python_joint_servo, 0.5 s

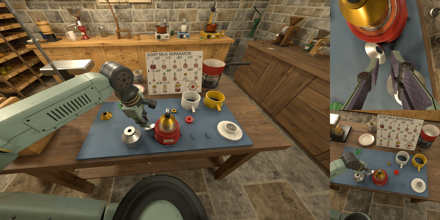R joints -90 107 67 132 60 82 58, 558 55 140, 12 -19 -97, -95 25 -17, 20. Torso joints 616. Base. Head -5 45. Camera 237 -7 528, 70 -6 -71, -9 -100 0
arm.servo_j([-1.563, 1.865, 1.169, 2.300, 1.044, 1.435, 1.019])
arm.gripper.move(0.020)
torso.move(0.616)
base.move(0.000, 0.000, 0.000)
head.move(-0.086, 0.785)

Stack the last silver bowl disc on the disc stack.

arm.servo_j([-1.632, 1.861, 1.241, 2.405, 1.163, 1.275, 0.736])
